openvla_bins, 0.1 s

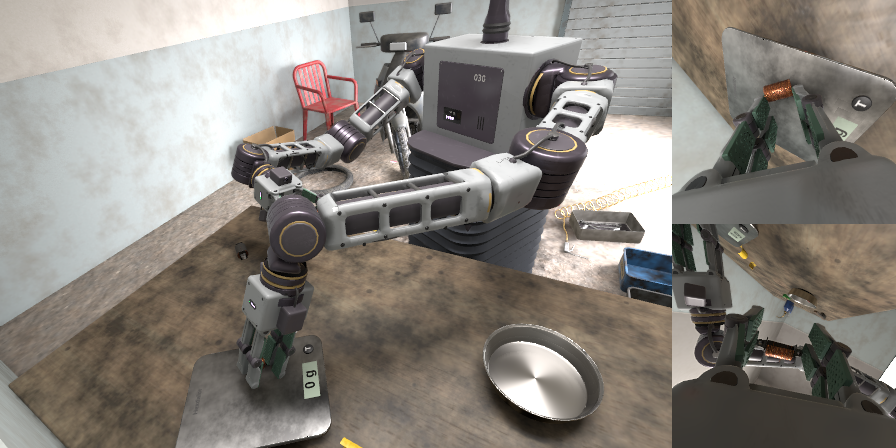R -46 -4 663, 64 57 -52, 75 -31 59, 61. L -114 214 536, -26 91 32, 73 -3 68, 32. Camera 1415, -11 -82 -56

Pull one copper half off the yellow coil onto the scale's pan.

128 128 128 131 130 126 126 129 129 128 128 128 128 99
